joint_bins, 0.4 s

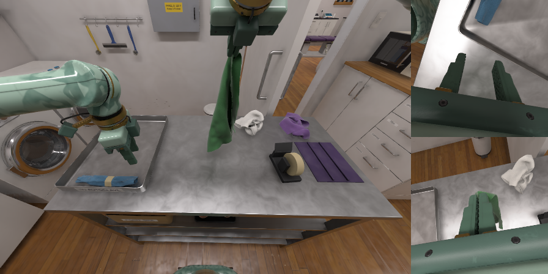R joints 127 23 -80 102 116 -119 117, 529 -63 396, 70 0 -71, 0 -100 0, 2. L joints 112 53 -97 121 133 -108 28, 416 216 152, -1 0 -100, 97 26 -1, 40. Torso joints 299. Base. Head 0 45. Camera 163 0 477, 71 0 -71, 0 -100 0

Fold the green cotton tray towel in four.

128 128 128 128 128 128 128 0 128 128 128 128 128 128 128 92 128 128 128 128 128 128
